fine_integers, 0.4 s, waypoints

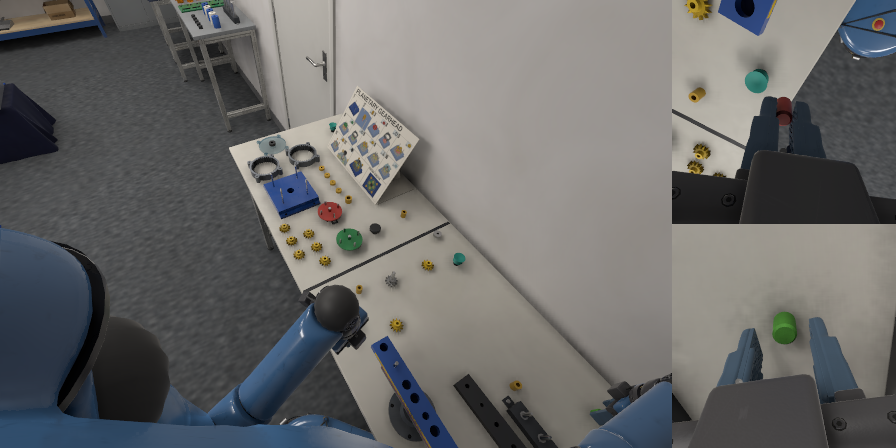R 406 -566 42, 0 0 -100, 73 -69 0, 41. L 328 70 202, 14 -8 -99, -89 43 -16, 13. Base. Camera 102 24 908, 59 20 -78, 32 -95 0
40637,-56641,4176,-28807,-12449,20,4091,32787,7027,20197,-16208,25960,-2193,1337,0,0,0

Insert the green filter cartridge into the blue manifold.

40640,-56657,2986,-28812,-12451,22,891,32775,7029,20216,-16209,25962,-2187,608,-6,8,3
